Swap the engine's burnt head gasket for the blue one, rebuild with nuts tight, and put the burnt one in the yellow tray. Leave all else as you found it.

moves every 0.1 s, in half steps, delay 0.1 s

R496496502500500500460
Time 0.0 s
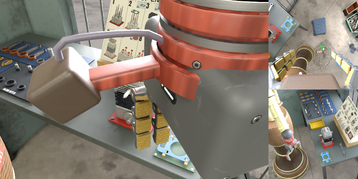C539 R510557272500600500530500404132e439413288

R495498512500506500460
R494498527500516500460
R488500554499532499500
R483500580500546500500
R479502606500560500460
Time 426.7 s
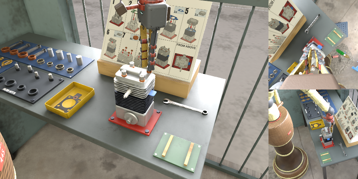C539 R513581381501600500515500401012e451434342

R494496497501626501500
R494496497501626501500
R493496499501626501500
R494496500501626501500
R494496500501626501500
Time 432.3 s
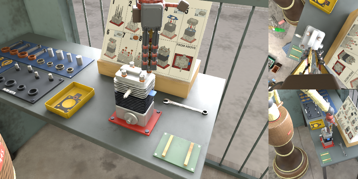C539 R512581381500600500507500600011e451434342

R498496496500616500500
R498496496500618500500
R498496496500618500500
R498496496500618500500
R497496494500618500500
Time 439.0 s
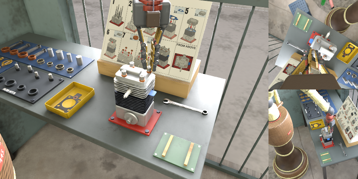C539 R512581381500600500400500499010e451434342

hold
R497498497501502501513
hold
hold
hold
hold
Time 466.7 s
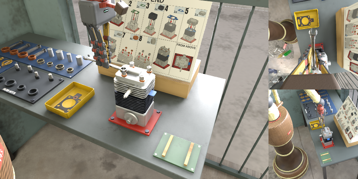C539 R478580386501600499556500583012e433425345

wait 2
R500500497
R501500499
hold
R500500500
R497500500
R494500500
hold
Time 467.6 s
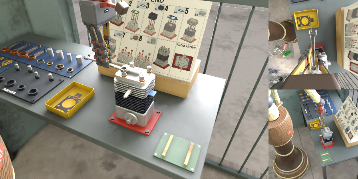C539 R479580386501600499557500582012e434425345

R493500496
R494498495
R494498492
hold
R497498492
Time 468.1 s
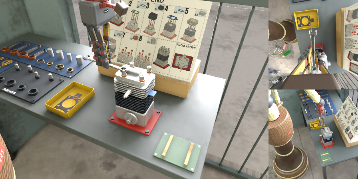C539 R478581386501600500556500583012e433425345

hold
R500498492
R501498493
R503498494
R503498497
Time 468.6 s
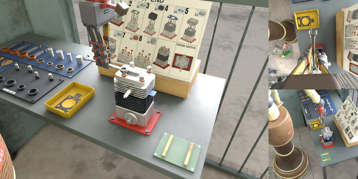C539 R478581386500600500555499583012e433425344

hold
R500496497
R498496496
hold
hold
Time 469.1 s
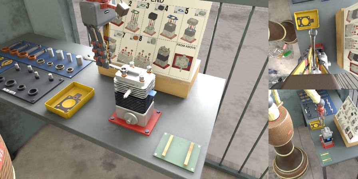C539 R478581386500600500556500583012e434425344

hold
R498496496
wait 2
R498498496
R498500496
hold
R500500497500504500500
R506500505500520500500
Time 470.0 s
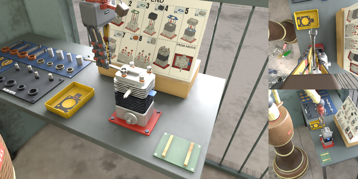C539 R478581386500600500556500583012e434426345

R513498515500538500500
R519498518501546501500
R520498516503546500500
R525498515503548500500
R529498513501552499500
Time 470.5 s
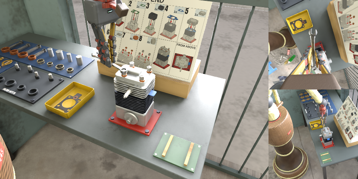C539 R482581390500600499576501565012e436428347

R533498511501556499500
R534498510503558497500
R536498506503556497500
R537498501503556497500
R535498497503552497500
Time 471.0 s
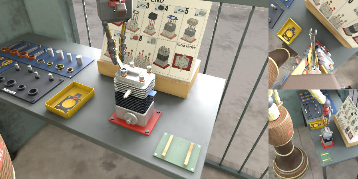C539 R489581393499600499597501525012e440431349

R532498494501546496500
R527498492500538497500
R522498491500530497500
R515498492500518497500
hold
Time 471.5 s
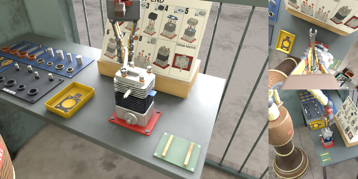C539 R495581394499600500600501491012e443432349

hold
R500498494500496497500
R496496496500490497500
R491496498500484497500
R487496499500482497500
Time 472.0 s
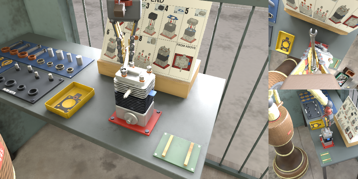C539 R495581394500600500600500491012e443432348

R490496499501486499500
hold
hold
hold
hold
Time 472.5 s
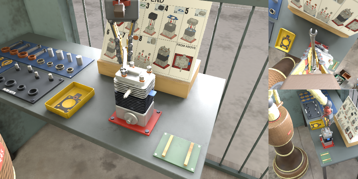C539 R494581394500600500600500498012e442432349

hold
R499492499500500500500
R499490499
R499488499
R499490499
R499488499
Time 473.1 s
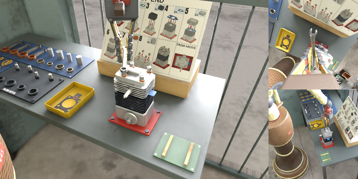C539 R494580394500600500600500499012e441431349

hold
R498492496
hold
hold
hold
R497480497
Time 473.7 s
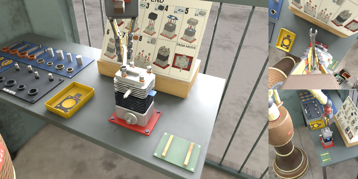C539 R494579394500600500600500499012e441431348

R497464497499498499500
R491456495499486499500
R481464488499470501500
R468476481499440501500
R456488473500416500500
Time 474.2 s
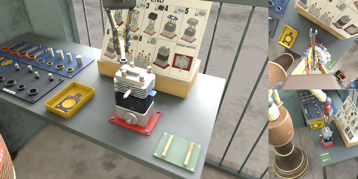C539 R491572393500600500599500512012e438426346

R446496470500400500500
R445498468500400500500
R455498475499416501500
R467504480499438501500
R482510487500464503500
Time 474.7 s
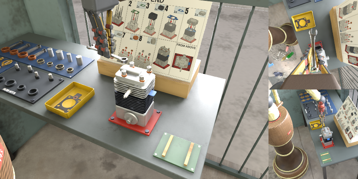C539 R479572386501600499559500581012e431421342

R493514493501484501500
R498510496
hold
hold
hold
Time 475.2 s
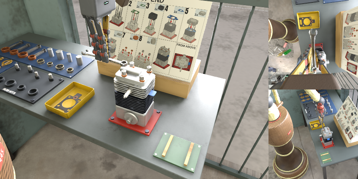C539 R478575386500600500553500585012e431422342

hold
hold
hold
R499502499
R497506497500502500500
R497510497
